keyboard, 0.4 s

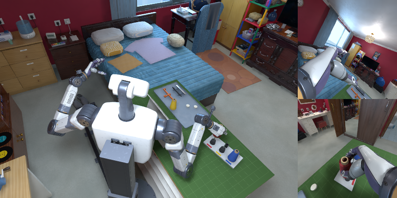R 529 1077 787, 40 78 47, 76 0 -65, 38, tips 15 17 124, 24 69 126, 6 71 125, -10 43 56, -22 42 51. L -295 813 1119, 95 16 28, 19 42 -89, 96, tips 15 12 123, 21 -106 124, 4 -106 125, -13 -107 122, -28 -104 102. Base. Camera 1276, 2 71 70, 100 -3 0

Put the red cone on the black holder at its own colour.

R> f69 x15
